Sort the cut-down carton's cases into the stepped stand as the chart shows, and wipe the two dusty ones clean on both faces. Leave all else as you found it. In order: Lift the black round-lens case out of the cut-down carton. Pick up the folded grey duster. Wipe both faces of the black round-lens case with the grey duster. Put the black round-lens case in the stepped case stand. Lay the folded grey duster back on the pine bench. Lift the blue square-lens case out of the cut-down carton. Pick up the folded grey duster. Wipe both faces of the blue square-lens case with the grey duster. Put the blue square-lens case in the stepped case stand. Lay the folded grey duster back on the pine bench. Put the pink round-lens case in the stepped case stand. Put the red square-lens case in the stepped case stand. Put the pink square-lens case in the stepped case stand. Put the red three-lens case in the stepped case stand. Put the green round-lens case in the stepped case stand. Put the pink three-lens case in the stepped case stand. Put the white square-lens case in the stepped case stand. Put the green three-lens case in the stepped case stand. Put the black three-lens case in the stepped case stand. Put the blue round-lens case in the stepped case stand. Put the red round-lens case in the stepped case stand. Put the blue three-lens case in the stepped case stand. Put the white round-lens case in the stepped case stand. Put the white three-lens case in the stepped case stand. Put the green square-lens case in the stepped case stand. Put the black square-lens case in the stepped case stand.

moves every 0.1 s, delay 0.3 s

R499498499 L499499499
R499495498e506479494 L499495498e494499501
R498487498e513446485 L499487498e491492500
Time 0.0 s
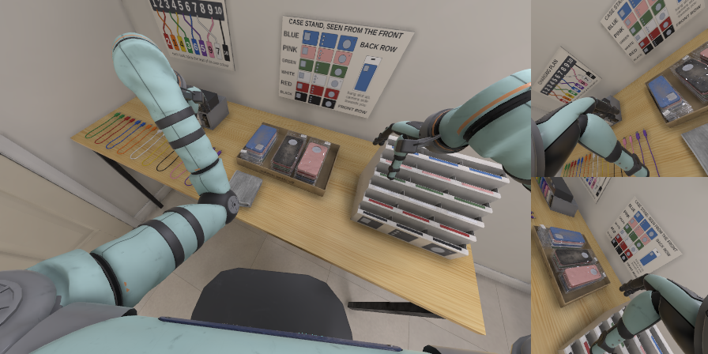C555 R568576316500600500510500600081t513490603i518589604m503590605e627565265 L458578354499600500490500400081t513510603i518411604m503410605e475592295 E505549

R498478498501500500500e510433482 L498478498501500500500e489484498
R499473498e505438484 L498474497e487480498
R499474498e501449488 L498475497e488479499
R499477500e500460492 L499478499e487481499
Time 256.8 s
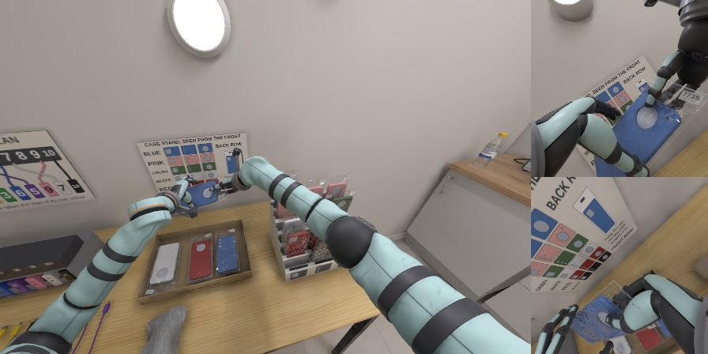C535 R459598370404527496520581556006t512527604i520545606m505546605e543571300 L442599367514581556517554418081t513510603i517414605m503412606e400611270 E506532

Li500499500
L501495496
R502497498 L500490492
R505492498501499499500 L499483486
R509486499502499498500 L498479479
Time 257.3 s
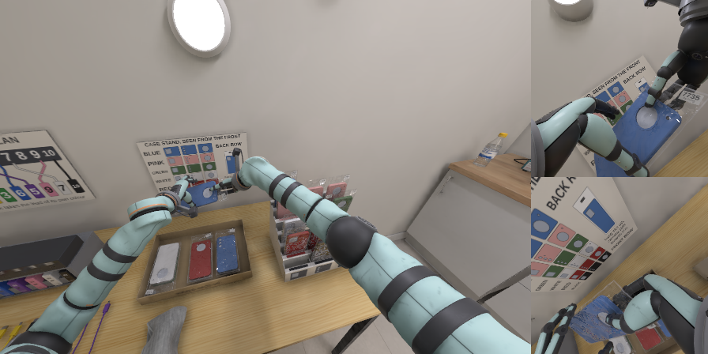C535 R459598370404527496520581556006t512527604i520545606m505546605e543571300 L442599367514581556517554418081t513511603i518411604m503411606e400611270 E506532

R515474500504497497500 L498478469500500501500
R521463501505495495500 L500481462
R525456502506494494500 L501489461499504502500
R528452502507494493500e516471507 L500498466497508504500
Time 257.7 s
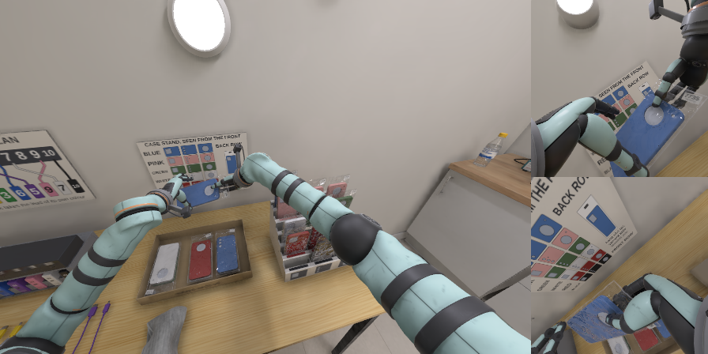C535 R462592371405530495522578559006t512527604i520545606m505546605e547569301 L441591358514581557517554418081t513511603i518411604m503411606e397609267 E506532

R528451502506494493500 L499510480496511505500
R528451503506494493500 L500519493496514505500
R528452503507493493500 L500522500496515505500
R529453503507493493500 L499523502496515505500
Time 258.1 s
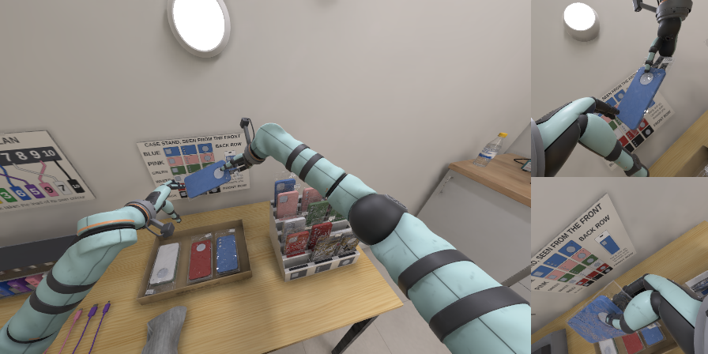C535 R472575372408539491524570567006t512527604i520545606m505546605e552561304 L440589345515583554508553416081t512511603i518411604m503411606e392608261 E506532

R533454503507493492500 L500523501496514505500
R535457503508492491500 L500522500496514506500
R539461503510491490500 L500522501496515506500
R542467504511491489500 L500522501496515505500
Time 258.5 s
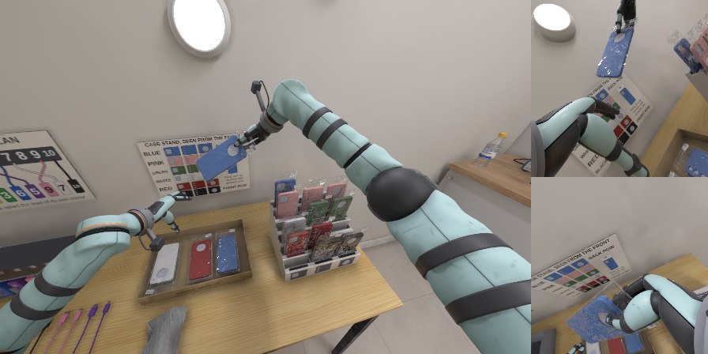C535 R487553374416552486524559577006t512527604i520545606m505546605e557544304 L440601345520588543482547413081t512511603i518411604m503411606e384602252 E506532

R544475504510491489500 L500522501497514505500
R544482504510490488500 L500522501497514505500
R544488504511490488500 L500522502496514506500
R545494504511490488500 L500522502496514506500
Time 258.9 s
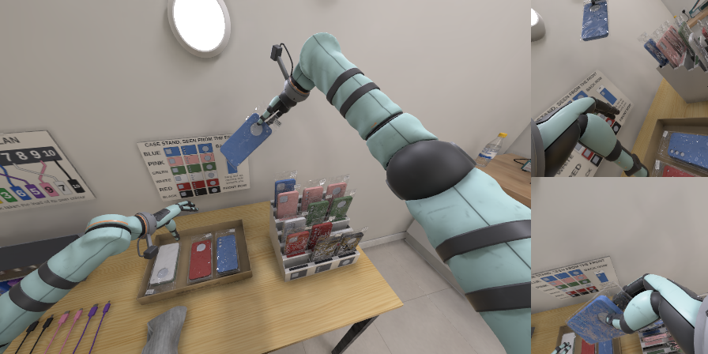C535 R505539377428567484520543588006t512527604i520545606m505546605e561534302 L440612346520592534459539418081t512511603i518411604m503411606e380596253 E506532

R545500504511491489500 L500522501496514505500
R544505504511491489500 L500522501496515505500
R544507503511490488500 L501522501496515506500
R544508503510490488500 L500522501497514506500
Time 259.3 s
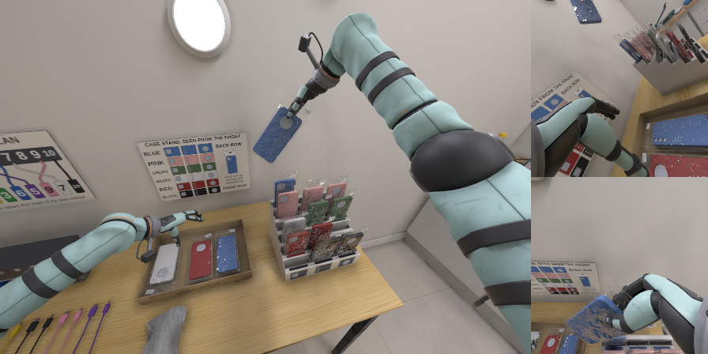C535 R525537379443581487512524596006t512527604i520545606m505546605e570533301 L439623347519595524439530427081t512511603i518411604m503411606e378590257 E506532

R544508503510490488500 L500522501497514506500
R544509503511490488500 L501522501496514506500
R543509503511490489500 L501522501496515506500
R543509503510490489500e522509493 L501522501496515506500
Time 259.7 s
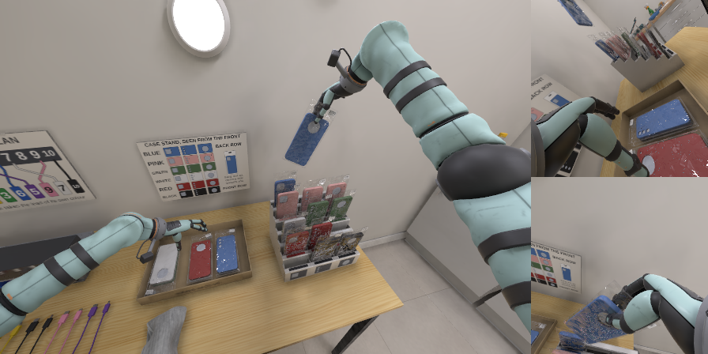C535 R545541382461592494500506600006t512527604i520545606m505546605e581537300 L439634347514598515422520441081t512511603i518411604m503411606e381591263 E506532

R541508503509491489500e519507492 L501522501497514506500
R536507502509492490500 L500522501497513506500
R526505501506495493500 L500519501497512505500
R516503500503497496500 L501516501497511504500
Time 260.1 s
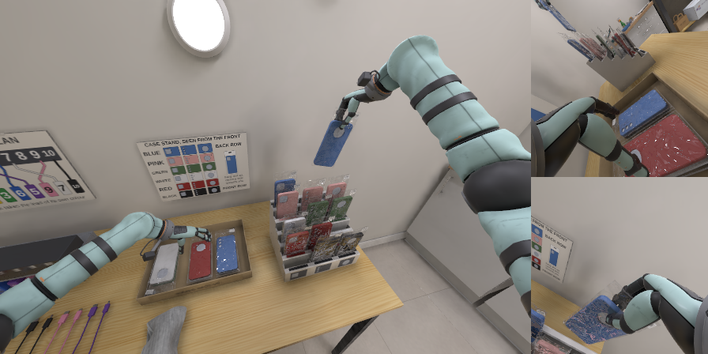C535 R564546384478597505485492599006t512527604i520545606m505546605e592542297 L439645348508599506409510459081t512511603i518411604m503411606e386595271 E506532

R507500499502498498500m500496498 L501510500498507503500
L500505499499504502500
L500501499
L500499499
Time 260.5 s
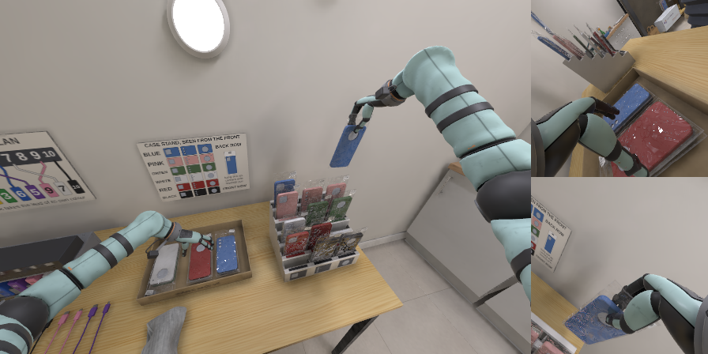C535 R572548386485598510478487597006t512527604i520545606m505546605e595544296 L438653349503600501403503474081t512511603i518411604m503411606e391597276 E506532

hold
hold
hold
L500499499
R500498498
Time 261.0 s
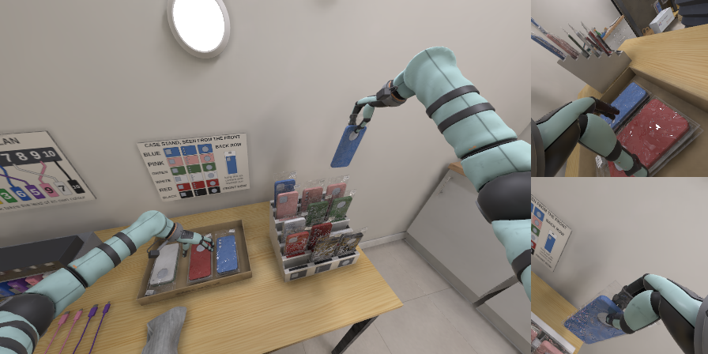C535 R572548386485598510478487597007t512527604i520545606m505547605e595544296 L438654349502600500403502475081t512511603i518411604m503411606e392597277 E506532

R499498497
hold
R500499498
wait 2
R500503499499501501500
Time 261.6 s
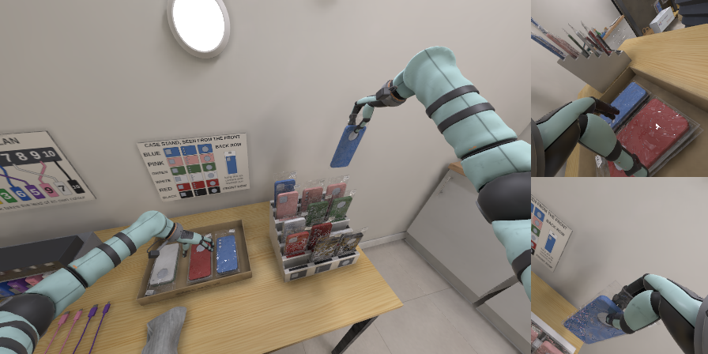C535 R571548385485598510478487597007t512527604i520545606m505547605e595545296 L438654349502600500403502475081t512511603i518411604m503411606e392598277 E506532

R499509500498502501500 L501499499
R499518500498503501500 L501501499
R499526499498504501500 L500502499
R500535497 L500503499
R500540495 L501503499
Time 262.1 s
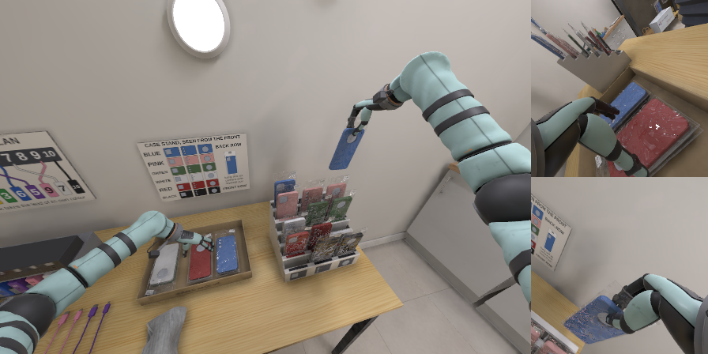C535 R571552386484598508480488597007t512527604i520545606m505547605e595545296 L438655349502600500403502475081t512511603i518411604m503411606e392598277 E506532

R501540495500500501500i498491496 L501504499
R500537497 L501505499
R499529499 L500505499
R498520501500498500500 L499505499
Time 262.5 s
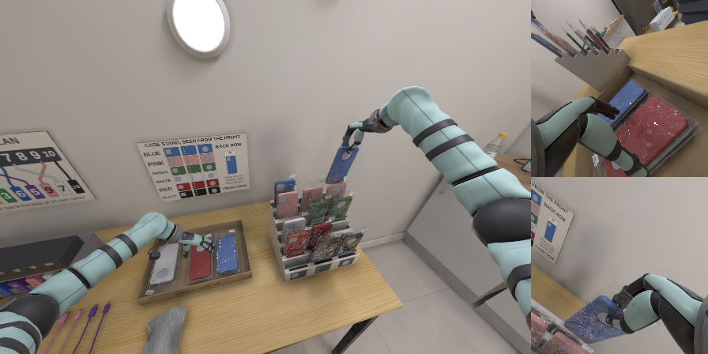C535 R571570385483598508484490598006t512527604i520545606m505547605e601559294 L438657349502600500403502475081t512511603i518411604m503411606e393599277 E506532

R498511503500495500500 L500504499
R499504503500493500500 L500503499
R499501502 L500502499
R501501502 L501502499
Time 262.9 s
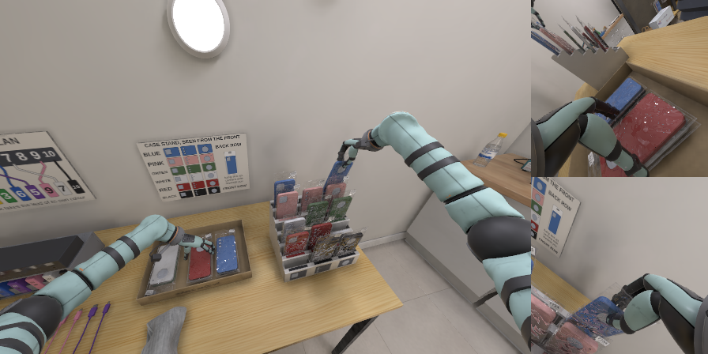C535 R570581386483598507480490597006t512527604i521544605m505547605e600564293 L438660349502600500403502475081t512511603i518411604m503411606e394600277 E506532

R505502502500503500500t503513496i497492497 L501501499
R507502502500505500500 L501500499
R506501501500504500500 L500500499
R502501499501503500500 L500500499
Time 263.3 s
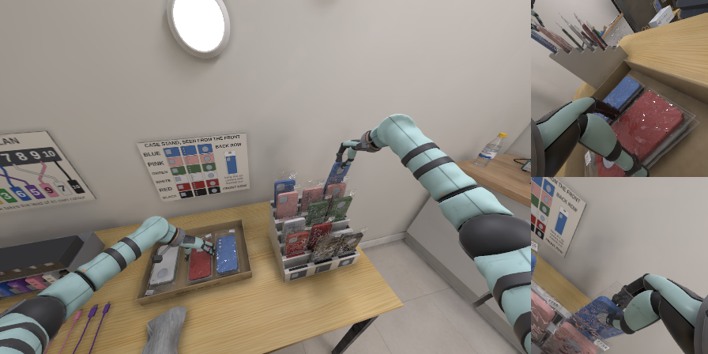C535 R571582388483598506478490597006t512527604i521545605m505547605e598564294 L438662349502600500403502475081t512511603i518411604m503411606e395601277 E506532

R496506496501502497500
R491512494502501494500 L500499499
R488516493502501493500 L500500499
R487519493502500493500
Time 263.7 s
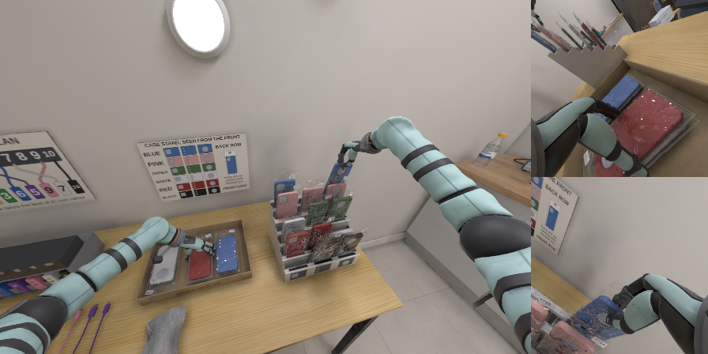C535 R571584388485599507482490598007t512527604i520545606m505547605e599565294 L438662349502600500403502475081t512511603i518411604m503411606e395601277 E506532

R491517495501500495500
R496512497
R499506498500500499500
R500501498
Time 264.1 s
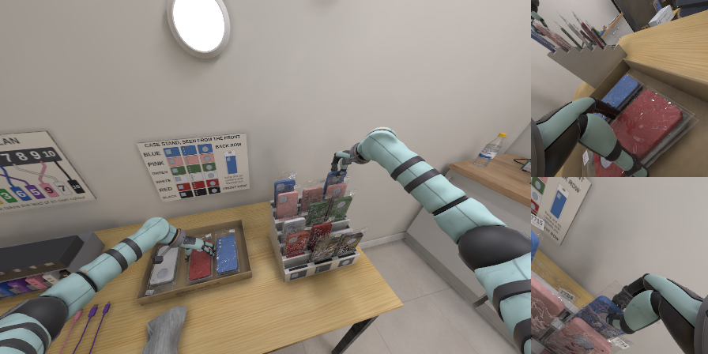C535 R567593386495599510482489598007t512527604i520545606m505547605e600570292 L438663349502600500403502475081t512511603i518411604m503411606e396601277 E506532

hold
hold
L501499499
hold
Rt502506499i499496499m500497499 Lt500493502i500505501m500505500
